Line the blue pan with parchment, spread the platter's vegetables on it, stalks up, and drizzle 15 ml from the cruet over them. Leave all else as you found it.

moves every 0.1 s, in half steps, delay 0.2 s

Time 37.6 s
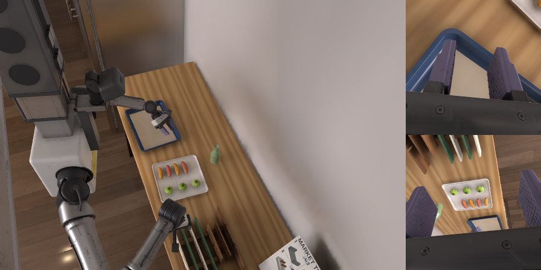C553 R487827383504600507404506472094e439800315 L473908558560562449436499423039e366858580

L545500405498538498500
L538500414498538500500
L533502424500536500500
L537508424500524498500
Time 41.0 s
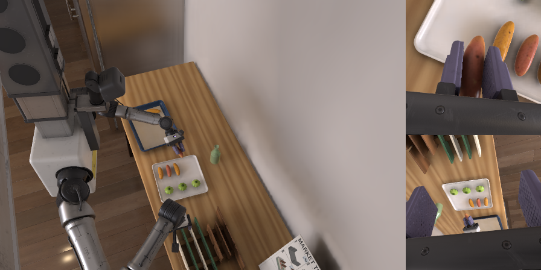C553 R487827382504600507404506472094e439800315 L487909528547559435419500441024e387869568

L455500595500464500500
L457500595500464498500
L457500595500462498500
L455502595500462500500
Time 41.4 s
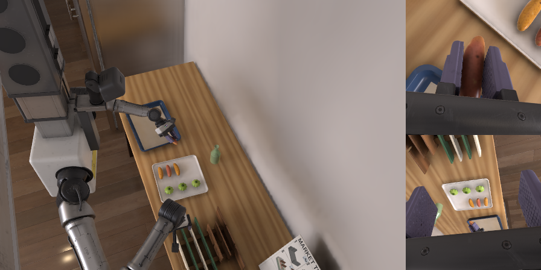C553 R487827383504600507404506472094e439800315 L477909549563559450438500421024e370863575

L455502595500464500500
L454500597502464500500
L454500597502462500500
L452500596500462500500
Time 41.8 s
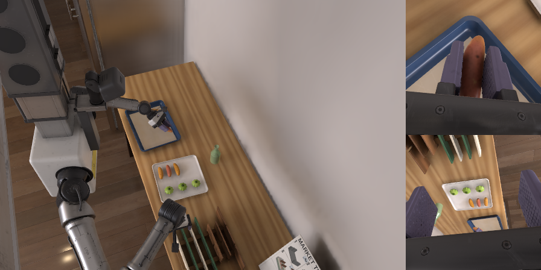C553 R487827383504600507404506472094e439800315 L467909569575559469462500407024e356858577

L455502595500462500500
L458502589500464500500
L466508570500470500500
L475518549500476500500e488508484
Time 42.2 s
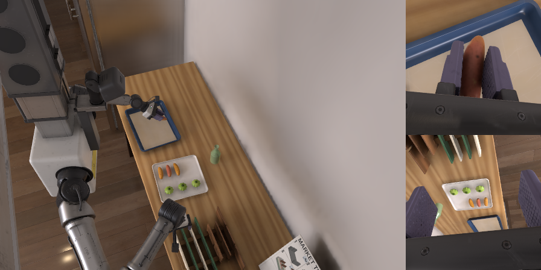C553 R487827383504600507404506472094e439800315 L457909590580559492489500401024e346854576

L483536532500486500500
L489552523
L494554511
L499548504
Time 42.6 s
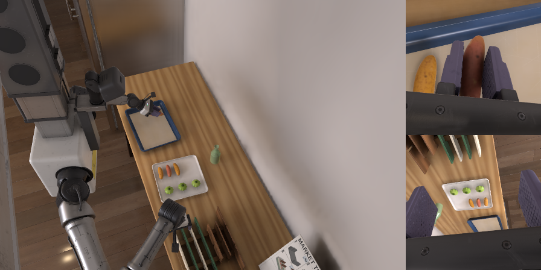C553 R487827382504600507404506472094e439800315 L452914600581559503504500400024e343855574

L500530498
hold
hold
hold
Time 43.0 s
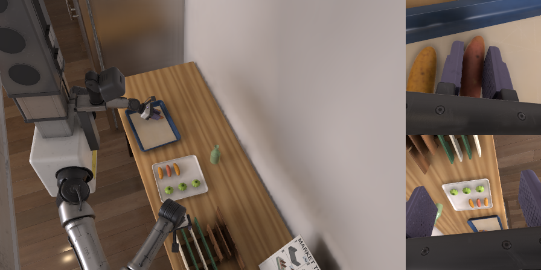C553 R487827382504600507404506472094e439800315 L452923601581559503504500400024e347859572

L500502500500500500515
hold
L500500500
hold
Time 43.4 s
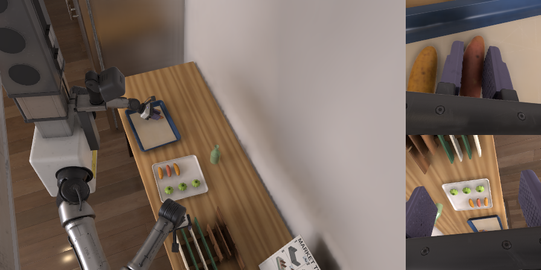C553 R487827383504600507404506472094e439800315 L452923601581559503504500400024e347859572

hold
hold
L500496500
L500472500
L501444496
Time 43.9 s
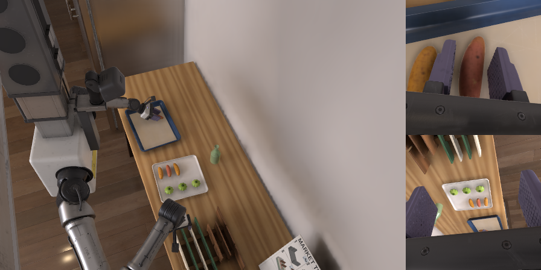C553 R487827383504600507404506472094e439800315 L452923601581559503504500400039e347859572

L506432483500504500500
L515438462500512500500
L522462442500522500500e501476522
L525484433500532500500e518474533
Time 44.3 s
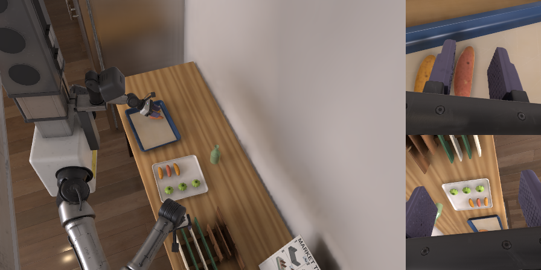C553 R487827383504600507404506472094e439800315 L452911598581559501502500400039e343854575

L529494423500538500500
L532498414500540500500
L531502407500540500500
L530500411500538500500
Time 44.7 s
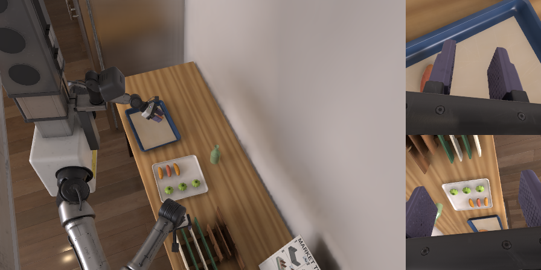C553 R487827383504600507404506472094e439800315 L458908583578559482478500403039e346850580

L530500411500538500500
L530500411500540500500
L529500409498540502500
L528498411498538502500
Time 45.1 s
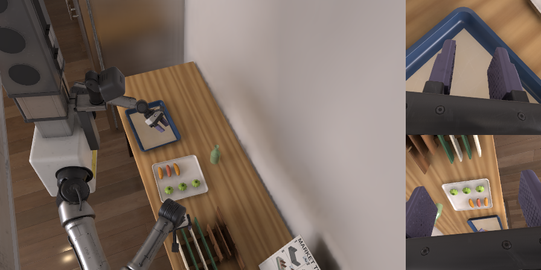C553 R487827383504600507404506472094e439800315 L465908564570560461451501413039e354853581

L528500413500538500500
L528500413500538500500
L528500411500538500500
L528500415500540500500
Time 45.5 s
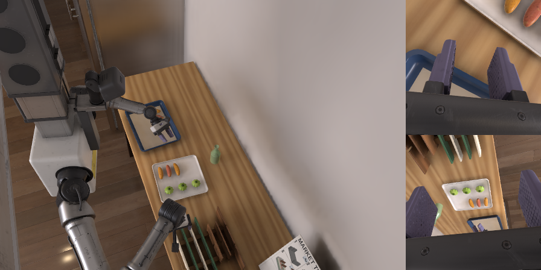C553 R487827383504600507404506472094e439800315 L472908542553560440425500433039e369859579

L524500425500540500500
L521502432500536500500
L524510429500524500500
L527516421500512502500
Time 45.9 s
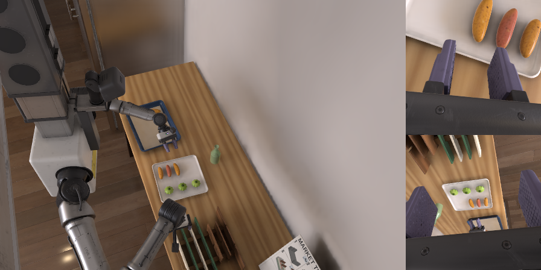C553 R487827383504600507404506472094e439800315 L477908527537560429411500455039e380863575

L526520427
L521518446500502500500
L510512473
L503504492
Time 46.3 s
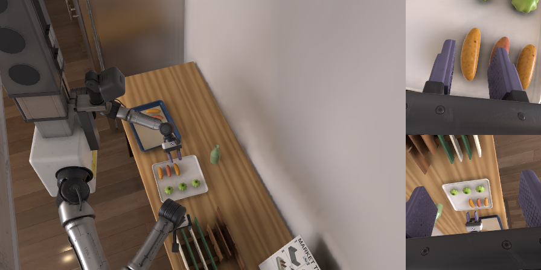C553 R487827382504600507404506472094e439800315 L482912511530560426407499463039e390869567

hold
hold
L503522492
L504544484500500500489
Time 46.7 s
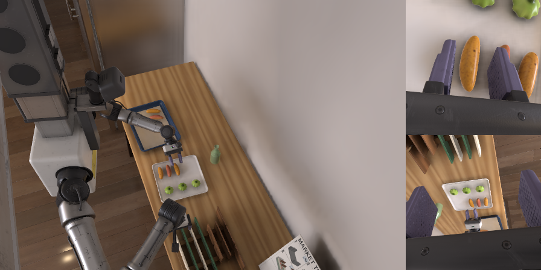C553 R487827383504600507404506472094e439800315 L483913509530560425407500463039e392870565

L505550478500502500500
L506542483
L505524493
hold
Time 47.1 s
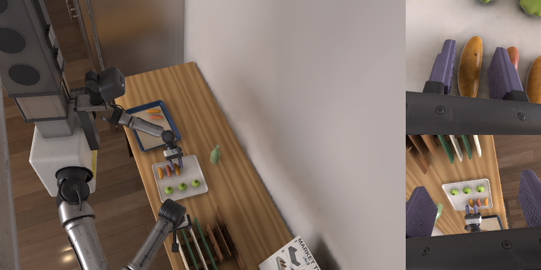C553 R487827382504600507404506472094e439800315 L484921505529560425407500464039e394872561

hold
L500500500500500500472
hold
hold
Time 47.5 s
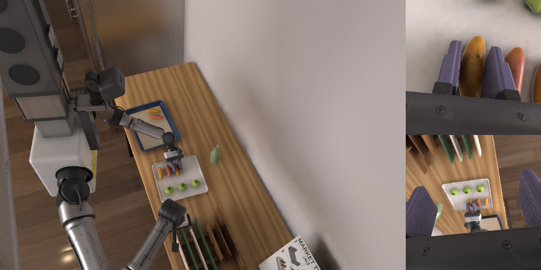C553 R487827383504600507404506472094e439800315 L485923505529560425407500464025e395873559

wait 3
L500474500
L499446504
L493436523500496500500
L486442541498488500500
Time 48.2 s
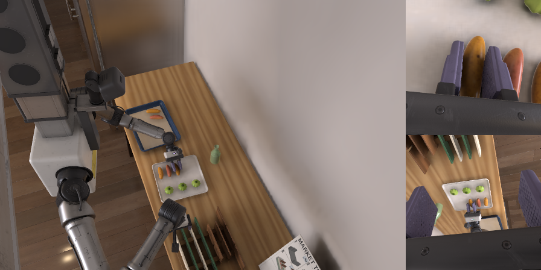C553 R487827382504600507404506472094e439800315 L484921505529560425407500464024e394873559

L481466554498478500500
L481486562500468500500
L478498572500464500500
L475500581500462498500
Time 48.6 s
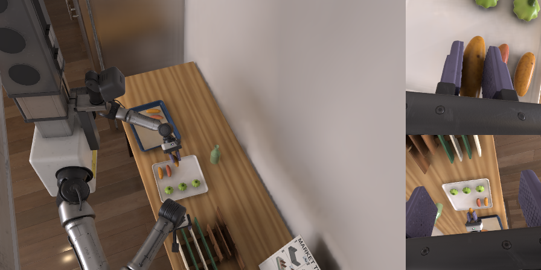C553 R487827383504600507404506472094e439800315 L482910513536560428410500456024e388869567

L472500585500462498500
L472500587500462500500
L474500585500464500500
L474502585500464500500e445476517
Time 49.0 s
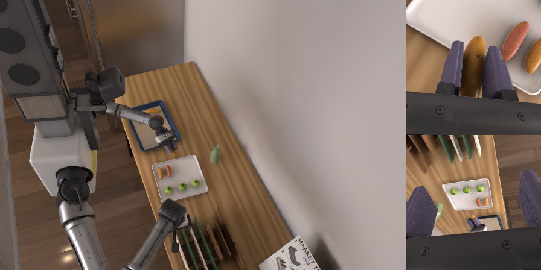C553 R487827383504600507404506472094e439800315 L477909530554559441426500432024e373865573

L472502585500464500500
L472500587500462500500
L472500587500462500500
L470500587500464500500
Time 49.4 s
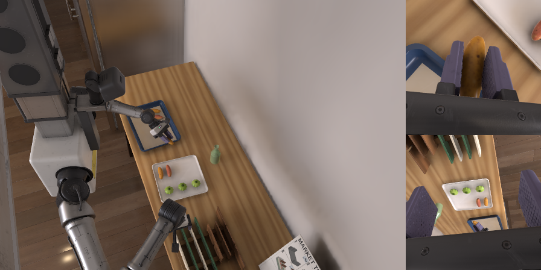C553 R487827383504600507404506472094e439800315 L470909551570559460450500413024e358859576

L470502587500464500500
L470502587500462500500
L472502583502462500500
L473502577502464500500e472536438
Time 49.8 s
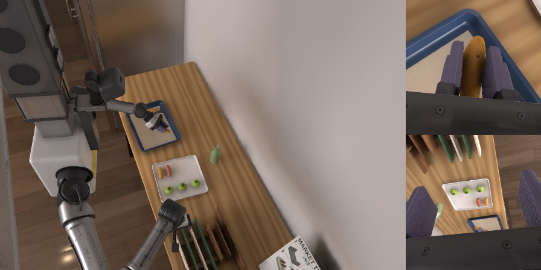C553 R487827383504600507404506472094e439800315 L464909567577559477472500404024e350858574

L479508564500468500500e486548427
L484520544500476500500e499544435
L490536531500486500500
L493552523
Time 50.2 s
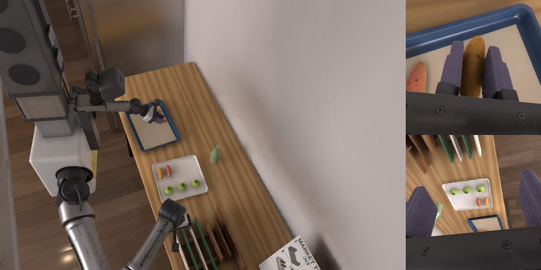C553 R487827383504600507404506472094e439800315 L458910584580559498498500400024e345864563

L496554514
L499546504
L500528498
L500510498
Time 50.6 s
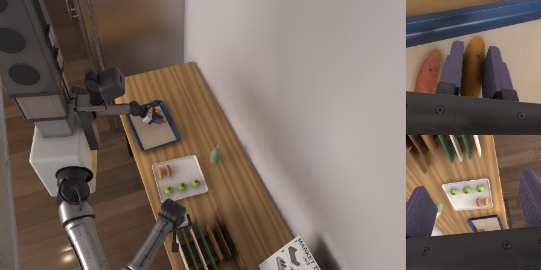C553 R487827383504600507404506472094e439800315 L457919589580559503504500400024e347867560

hold
L500500500
L500500500500500500515
hold
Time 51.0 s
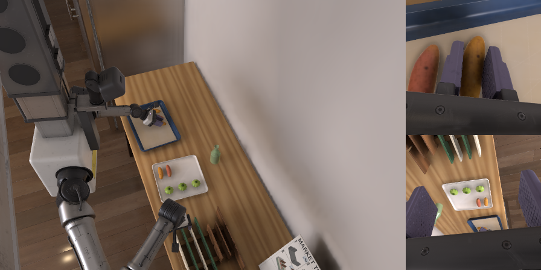C553 R487827383504600507404506472094e439800315 L457923589580559503504500400024e348868560

hold
hold
hold
hold
L500496500
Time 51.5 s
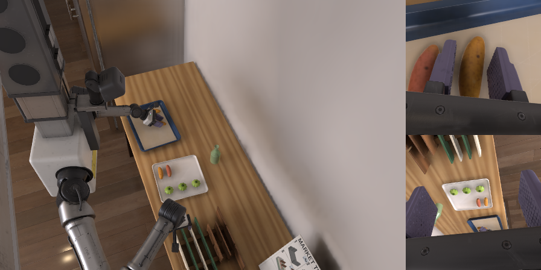C553 R487827383504600507404506472094e439800315 L457923589580559503504500400039e348868560

L500472500
L501448496
L503436480500504500500
L507438463500510500500
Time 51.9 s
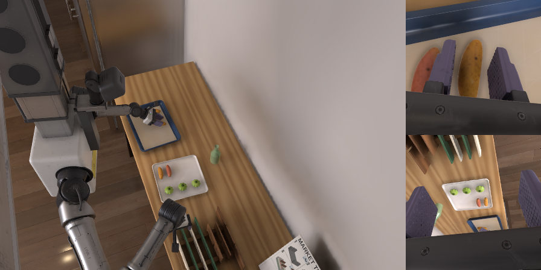C553 R487827383504600507404506472094e439800315 L457919589580559503504500400039e347868560

L510460455500522500500e492478529
L512484453500532500500
L512496445500538500500
L513500431500538500500
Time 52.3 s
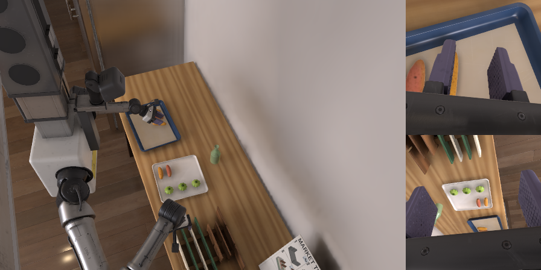C553 R487827382504600507404506472094e439800315 L458908581580560494493500400039e344865561

L514500425500538500500
L514500427500538500500
L514500429500538500500
L514500429500538500500
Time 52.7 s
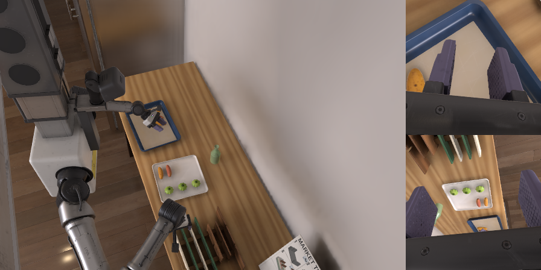C553 R487827382504600507404506472094e439800315 L461908566575560472465500406039e347861569

L512500429500538500500
L512500429500538500500
L512500429498538500500
L512500429498536500500
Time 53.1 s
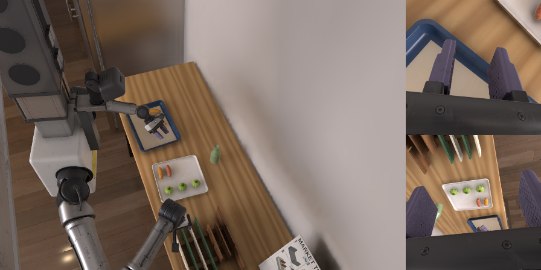C553 R487827383504600507404506472094e439800315 L464908551565560453441501420039e354861573

L511500431500536502500
L510500431500538502500
L512500431500538500500
L509500433500536500500
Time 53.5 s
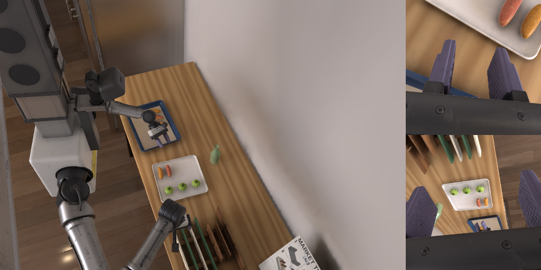C553 R487827383504600507404506472094e439800315 L467908536549560437421500439039e363863573

L508500443500536500500
L507502452500536500500
L510508441500524500500
L517516424500510500500
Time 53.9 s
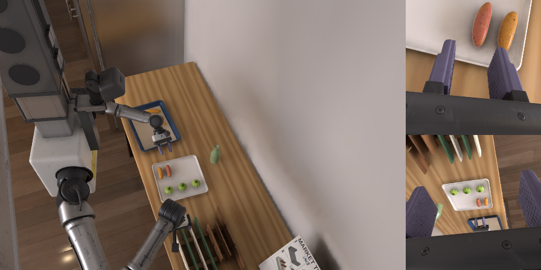C553 R487827383504600507404506472094e439800315 L469908522530560426407500463039e374866572

L516520426
L514518445
L506510475500500500500
hold
